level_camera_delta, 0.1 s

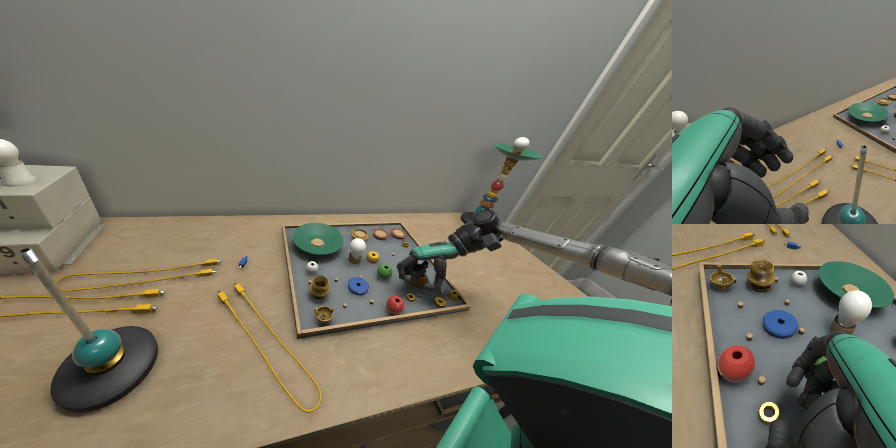R 265 431 409, -16 91 -38, -93 -1 36, 20, tips 16 23 106, 17 71 108, 7 43 74, -10 40 66, -21 39 60. L -459 149 125, 58 79 21, -1 26 -97, 39, tips 15 -20 124, 21 -74 125, 4 -74 125, -12 -75 122, -27 -77 109. Base. Head -41 24. Camera 475, 8 55 83, 99 -15 0

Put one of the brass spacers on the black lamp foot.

R500500499500499500499t500501500i500500500m500500500r499500500l500500500 L500500500500500500499t500500500i500501500m500500500r500500500l500500500 B500500500
